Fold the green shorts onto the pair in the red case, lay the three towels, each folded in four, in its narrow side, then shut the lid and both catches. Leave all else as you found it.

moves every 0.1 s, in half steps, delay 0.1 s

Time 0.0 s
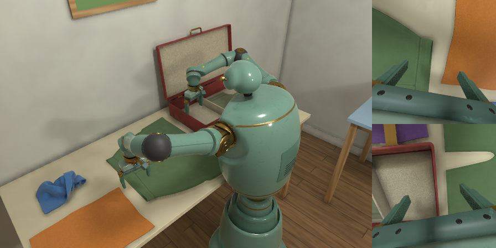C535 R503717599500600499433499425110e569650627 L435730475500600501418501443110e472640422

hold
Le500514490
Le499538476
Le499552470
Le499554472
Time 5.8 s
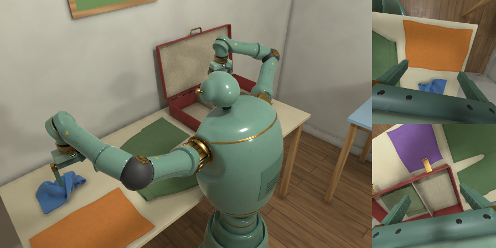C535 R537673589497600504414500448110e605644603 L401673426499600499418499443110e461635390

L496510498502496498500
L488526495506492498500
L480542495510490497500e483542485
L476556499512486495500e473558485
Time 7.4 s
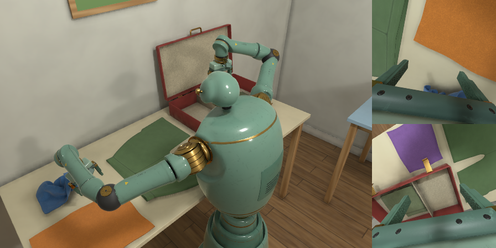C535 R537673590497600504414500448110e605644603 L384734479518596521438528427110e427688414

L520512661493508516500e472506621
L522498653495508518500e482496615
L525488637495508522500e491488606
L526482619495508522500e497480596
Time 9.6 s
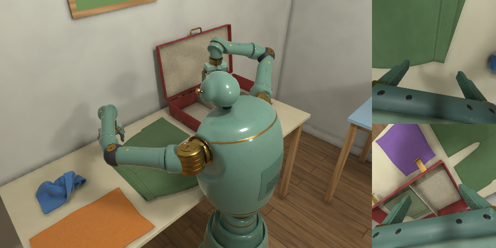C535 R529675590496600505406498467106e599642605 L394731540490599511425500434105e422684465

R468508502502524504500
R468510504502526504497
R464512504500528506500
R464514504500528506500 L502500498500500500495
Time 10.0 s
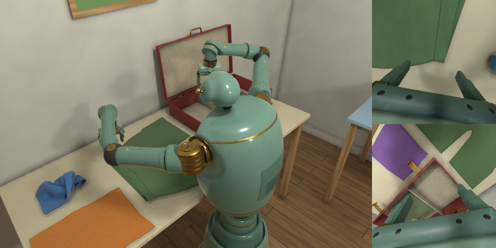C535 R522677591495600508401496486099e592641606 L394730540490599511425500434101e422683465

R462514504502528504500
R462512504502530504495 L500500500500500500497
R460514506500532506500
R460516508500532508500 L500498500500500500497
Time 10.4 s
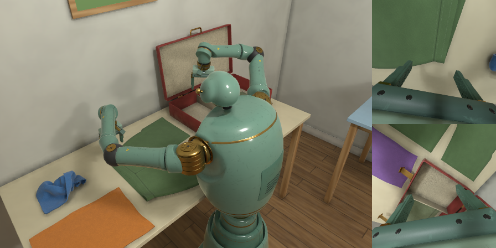C535 R513680592494599509401493509094e585642608 L394731540490599511425500434093e422684465

R462516508502532508500
R462516508502532506495 L500498498500500500497
R460518508500534506500 L500500498
R457520510500534508497 L500500500500500500497
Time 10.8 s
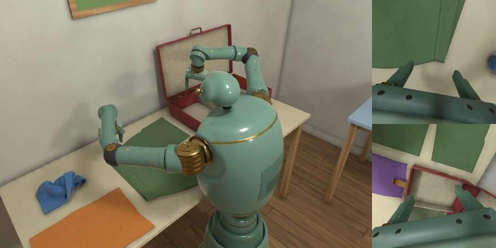C535 R504684593492599511406488533089e577643609 L394730540490599511425500434087e422683465

R457520512500536508500
R461520512500536508497 L502498500500500500497
R461520512500534508500
R461520512500536508497 L500500498500500500497
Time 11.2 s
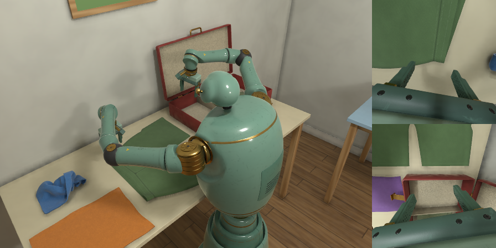C535 R495689596490599513420484558083e569646609 L394730540490599511425500434081e422683465

R461520514500536510500
R461522516500536510497 L500500500502500500496
R463522518500536510500
R463522518500536510497 L502498500500500500497
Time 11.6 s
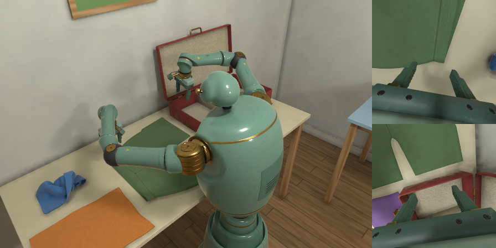C535 R486694599488598515440481578077e563649609 L394731540490599511425500434074e421684465

R465522518500536508500
R465524518498536510497 L500498500500500500497
R467524520498536510500 L500500498
R469524520500536510500 L502500498500500500497
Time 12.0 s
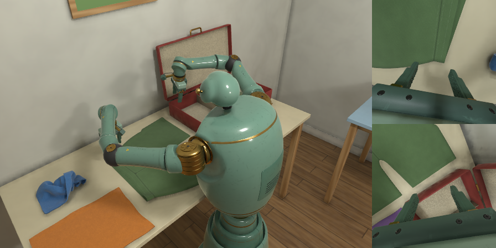C535 R478699603486598517466479592071e556653609 L394730540490599511425500434068e421684465

R469524518500534510500
R469524518498534510495 L500500500500500500497
R469526518498534510500
R469526518498532510497 L500498500500500500497
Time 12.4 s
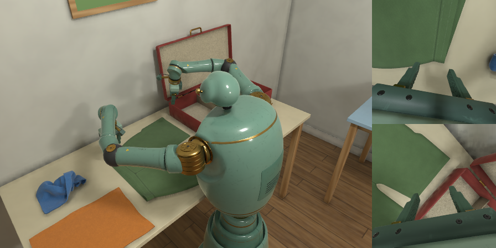C535 R470705608484597519494480598066e551658608 L394731540490599511425500434062e421684465

R471526519498532510500
R473524519500530510500
R473524519498530510500
R473524517498530510495 L502500500500500500495
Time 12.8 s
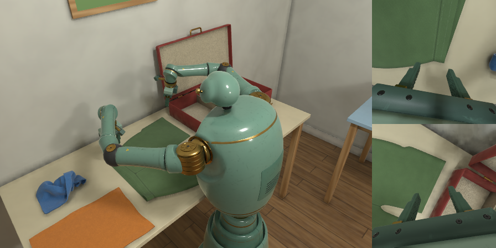C535 R464711612482596521520483596063e546663607 L394730540490599511425500434059e421684465

R475524517498528510500
R477524517498526510500
R479524517498526510500 L500498498
R479522515498526510496 L500498498500500500496
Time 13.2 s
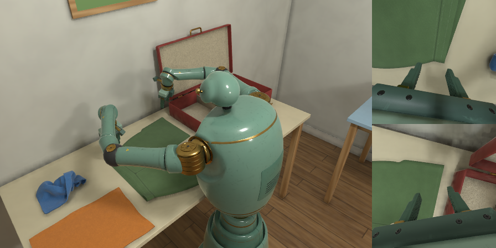C535 R458717616481596522542488590058e541668606 L394731540490599511425500434054e421684465

R479520515500524508500
R481520515500522508500
R481520515498520508500
R483518515498520508497 L500500500500500500496
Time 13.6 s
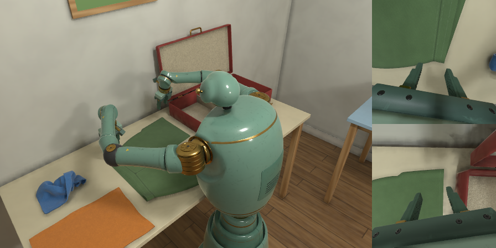C535 R453722619479595524559492580054e537672604 L394730540490599511425500434050e421684465

R485518513498520508500
R485516511498518506500
R488514509498516506500 L502498500
R490512509500514506500
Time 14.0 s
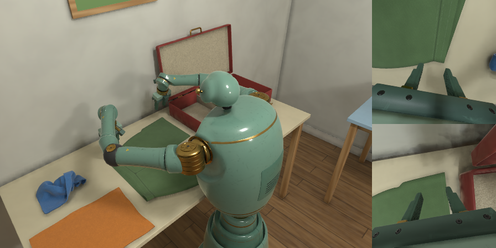C535 R449726622478594525571498571051e534676601 L394731540490599511425500434046e421684465

R494508506500508504500
hold
hold
R502498500
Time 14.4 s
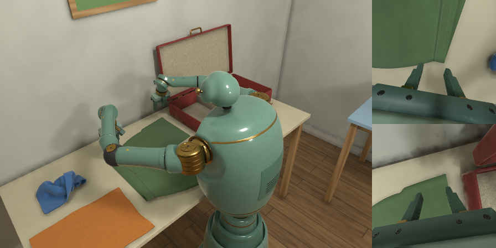C535 R448728624477594526575500566051e532677600 L394730540490599511425500434046e421684465

hold
hold
hold
R498498498
hold
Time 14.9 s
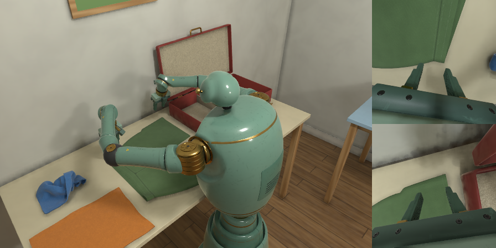C535 R448728624477594526575500566051e532677601 L394730540490599511425500434046e421684465

hold
R502498500
hold
R500506500 L500504500
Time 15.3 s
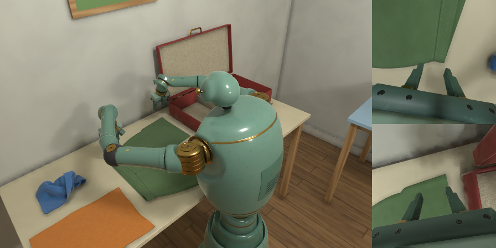C535 R448728624477594526575500566051e532677600 L394730540490599511425500434046e421684465

R498516504 L498516500
R498528506 L496526502
R498536508502500502500 L494532506
R498542510 L494538506
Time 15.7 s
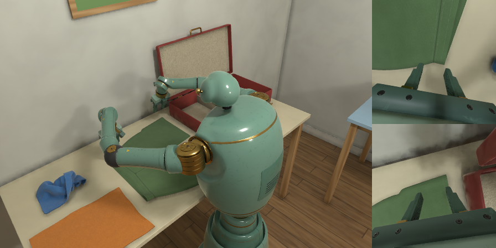C535 R447732625477594526575500566051e531679600 L393735540490599511425500434046e422685465

R497544512 L494542506
R496546510502500500500 L492544504
R496548510 L494544504
R496546510502500502500 L494542506
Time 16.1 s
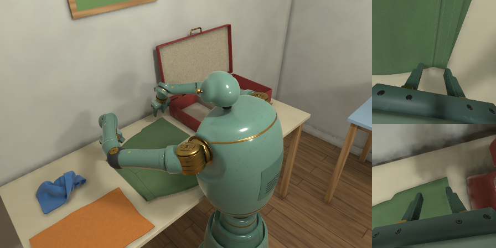C535 R446743627477594527575500566051e530685598 L392745541491599511425500434046e423690468

R496542510 L494540506
R498538508502500502500 L494534504
R498530506 L496528504500500502500
R498520504 L498518502
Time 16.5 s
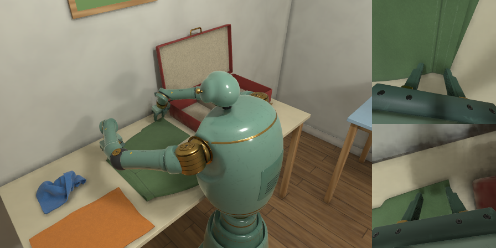C535 R445752629476593528575500566051e528690595 L390753543490599511425500434046e425694470

hold
hold
L502498500500500500497
hold
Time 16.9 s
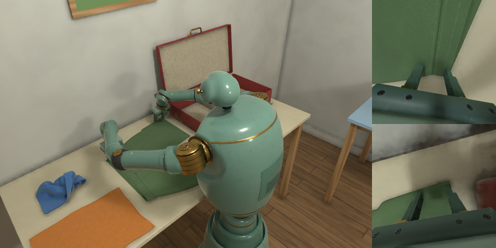C535 R445754629476593528575500566051e527691594 L390755543490599511425500434046e426695471

L500500500
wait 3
R500502500 L500502500500500500503
R500504502 L500504500500500500503
R500504502 L500504500
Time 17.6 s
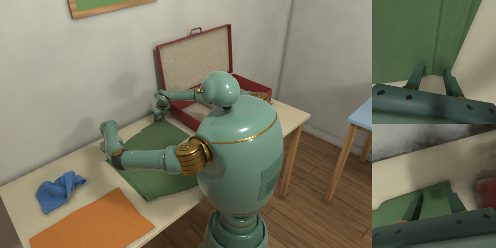C535 R445754630476593528575500566051e527692594 L390755543490599511425500434046e426695471

R498504500 L500504500500500500497
R498504500 L500506500
R498504502
R498504502500500500497
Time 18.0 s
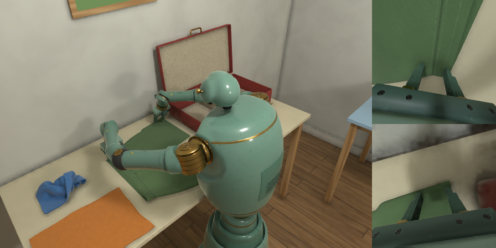C535 R445755630476593528575500566051e526692593 L390756543490599511425500434043e426696472

R498504502
R500504502
R500506502
R498506502 L500506500
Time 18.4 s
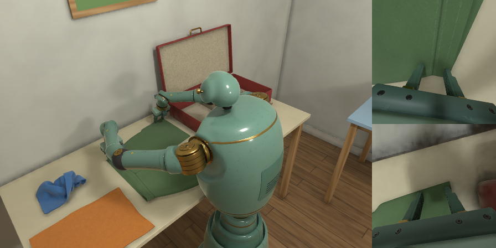C535 R444756630476593528575500566048e525693592 L390756543490599511425500434043e426696472

hold
R500506502500500500503
R500506502500500500494 L500506500500500500494
hold
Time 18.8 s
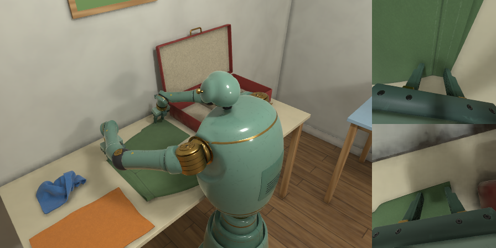C535 R444756630475593528575500566049e525693592 L390756543490599511425500434043e426696472

hold
hold
R502506502502500498493 L498506498500500500494
hold
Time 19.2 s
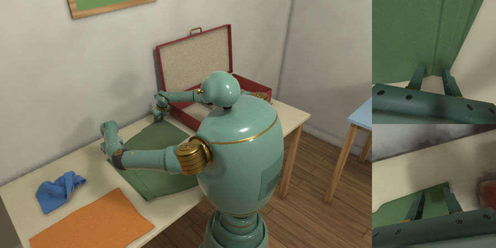C535 R444756630475593528575500566036e525693592 L390756543490599511425500434032e426696472

R502506502500500500493 L498506500500500500494
hold
R502506502500500498493 L500506498500498500493
hold
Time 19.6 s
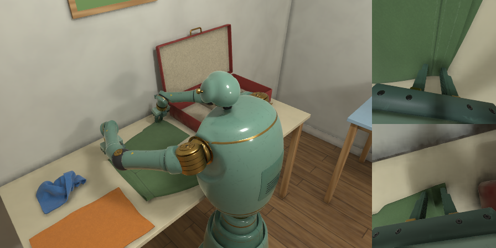C535 R444756630475593528575500566024e525693592 L390756543490599512425500434021e426696472

R502508502500500500493 L498506498498500500493
hold
R502506504500502498493 L498506498500500500493
hold
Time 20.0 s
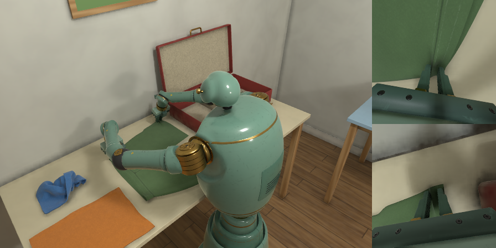C535 R444756630475593528575501566012e525693592 L390756543490599511425500434012e426696472

R502508502500500498494 L496508498
R502508502500500500494
hold
R502506504
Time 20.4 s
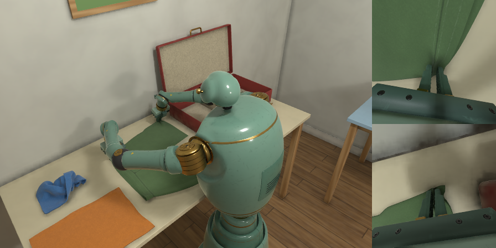C535 R444756630475593528575501566006e525693592 L390756543490599512425500434012e426696472

R498502500500500500500 L498502500500500500500
hold
R502502502 L498502500
L498502498500500500495
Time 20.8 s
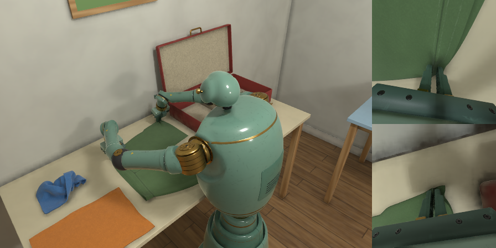C535 R444756630475593527575501566006e525693592 L390755544490599512425501434011e426696472

hold
hold
R502502504500500500490 L498506498
hold
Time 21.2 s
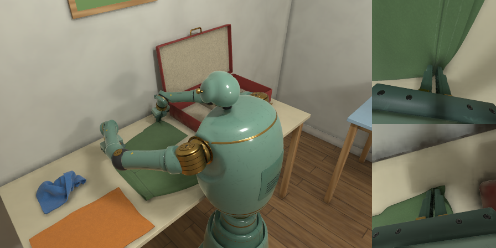C535 R444756630474593527575501566006e525693592 L390755544490599513425501434008e426696472

hold
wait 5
R504488500502500498500 L500498496
R508474496 L500492496500500502500
R512464493 L502486496
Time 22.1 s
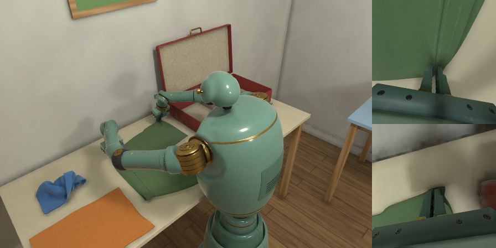C535 R444755629474593527575501566004e526692593 L390755544490599512425501434008e426696471

R512460491502502500500 L502480494500500502500
R513454489 L502478492500500504500
R515452485502500498500 L504476492502498504500
R519448483502500498500 L504474492
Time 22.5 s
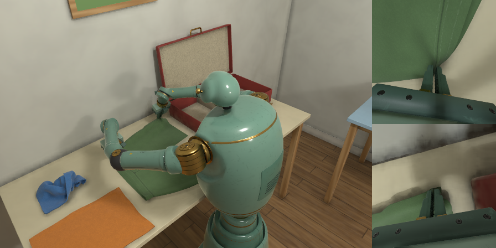C535 R446747627474592529575501566004e531688598 L391751543489598513425500434006e425694469

R521446481502500500500 L504470492502500502500
R521444477502500500500 L506470492502500504500
R521442473502502500500 L508470490504500504500
R523440471502502502500 L509470488504500504500
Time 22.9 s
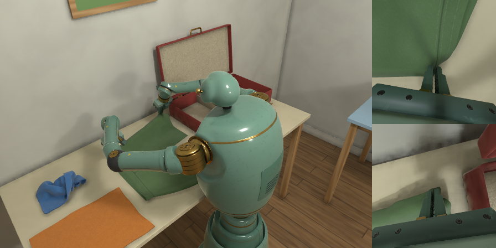C535 R450735623474592530575499566004e537681603 L393745542486598515425500434006e423692465

R526438467502500502500 L511470489504500504500
R528440467502500500500 L513470489506500504500
R528442465502500500500 L513470489506500504500
R528442463 L513470489504500504500
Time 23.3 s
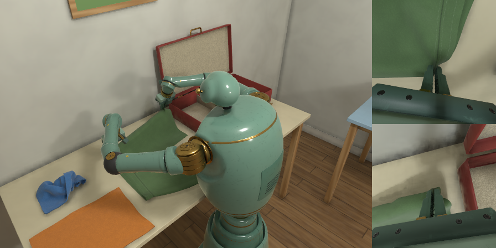C535 R455722616473591532575499566004e542674607 L395738540483597519425500434006e421690459

R528444463502500502500 L513472489504500504500
R530446465 L513474487506500504500
R530450465502502500500 L513474487506500504500
R530452463502502500500 L513474487504500504500
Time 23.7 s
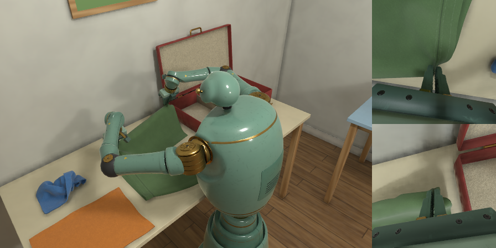C535 R461710609471590534575499566004e547667608 L398732537480595523425499434006e420688454

R530456463502500502500 L513476487504500504500
R530460467 L513478489504500502500
R528462469502500500500 L513480489504500502500
R525466471502500500500 L511482489504500502500
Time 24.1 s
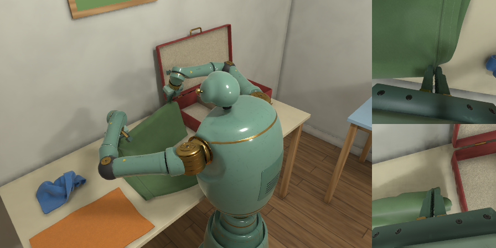C535 R468701601470589535575500566004e551661609 L401727534477594526425499434006e420686449

R523470473 L509484488502500502500
R521474475500500500500 L508486490502500502500
R517480479502500500500 L508490492502500502500
R511486489 L504494494502500502500
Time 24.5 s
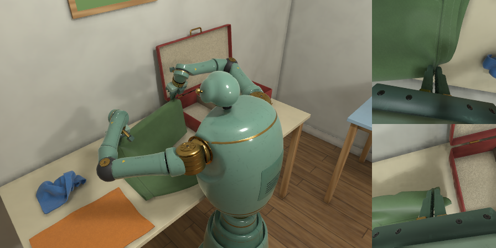C535 R473694595469588536575499566004e553656609 L403724532475593528425500434006e419685445

hold
hold
hold
hold
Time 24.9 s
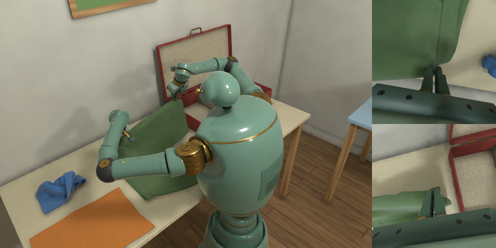C535 R474693594469588537575499566004e554655609 L403723531474592529425500434006e419684444

hold
hold
hold
hold
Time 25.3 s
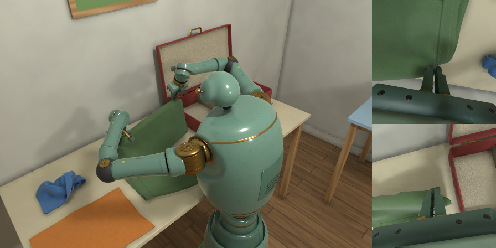C535 R474693594469588537575499566004e554655609 L403723531474592529425500434006e419684444

hold
hold
hold
hold
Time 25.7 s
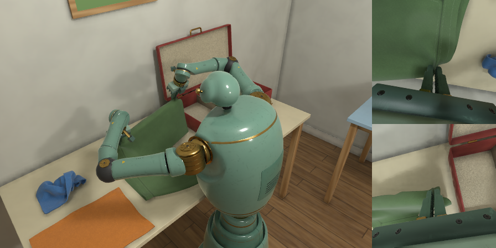C535 R474693594469588537575499566004e554655609 L403723531474592529425500434006e419684444

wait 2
B498500500
B491501500
B478503500
B465504500
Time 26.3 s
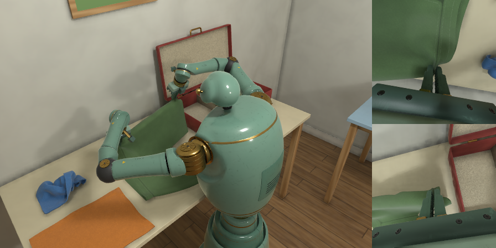C535 R475693593469588536575499566004e555655607 L404724531474592529425500434006e421684443

R506494492 B455505500
B447507501
B442507501
B442507501
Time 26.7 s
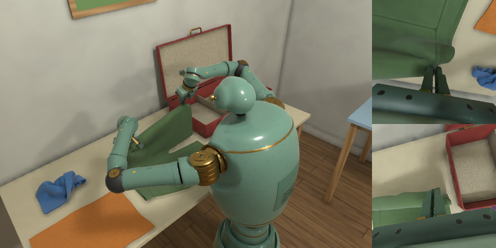C535 R488693578469588536575499566004e568655593 L417723516474592529425500434006e433684428

B443507500
B448506500
B457505501
B468504501
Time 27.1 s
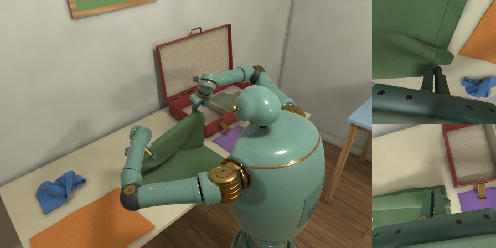C535 R504693559469588537575499566004e584655574 L434723496474592529425500434006e450684409

B482502500
hold
hold
hold
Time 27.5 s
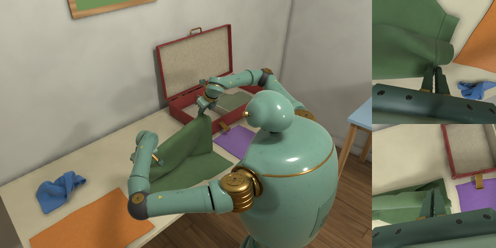C535 R510693552469588537575499566004e590655567 L440723489474592529425500434006e456684402

hold
L502496498
hold
hold
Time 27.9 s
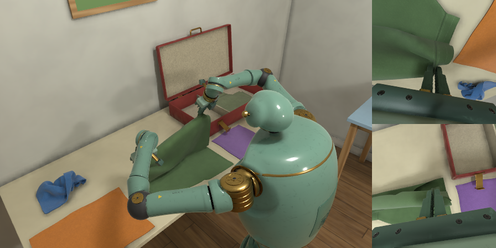C535 R510693552469588537575499566004e590655567 L440723490474592529425500434006e456684402

hold
hold
hold
hold
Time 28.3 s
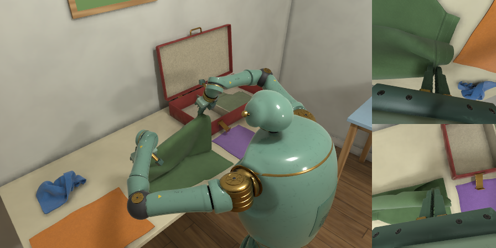C535 R510693552469588537575499566004e590655567 L440723490474592529425500434006e456684403

hold
hold
hold
hold
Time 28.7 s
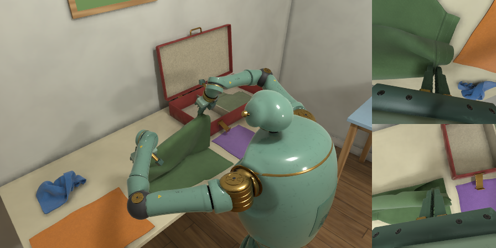C535 R510693552469588537575499566004e589655567 L440723490474592529425500434006e456684403

hold
hold
hold
R506508494 L500502498502500502500
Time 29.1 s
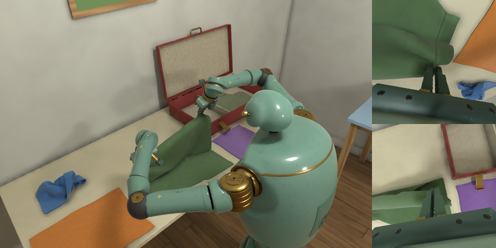C535 R510693552469588537575499566004e589655567 L440723490474592529425500434006e456684403

R510518491 L502508498504500502500
R513526487 L502510498504500504500
R515528485 L500512498504500504500
R517530485 L500514496506500504500
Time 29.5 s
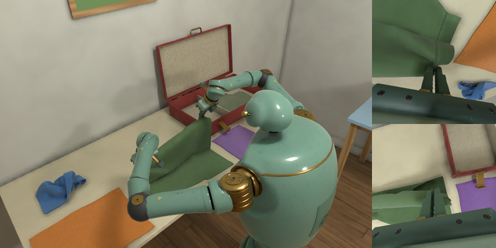C535 R512696550469588537575499566004e590657568 L440725490472591531425500434006e456686401

R519536483498500502500 L502514496508500506500
R521538479 L502514496508500506500
R523540479 L502516496506500506500
R523542479 L500518494508500506500
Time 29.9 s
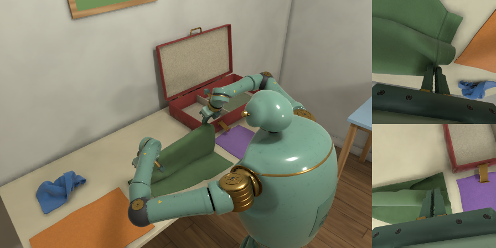C535 R515704547468588536575500566004e592661570 L440728489469588535425500434006e457688398

R523544477 L502518494508500506500
R523544477502500500500 L502518494508500506500
R523544477502500502500 L502518494506500504500
R523542475e498512500 L502518494506500504500
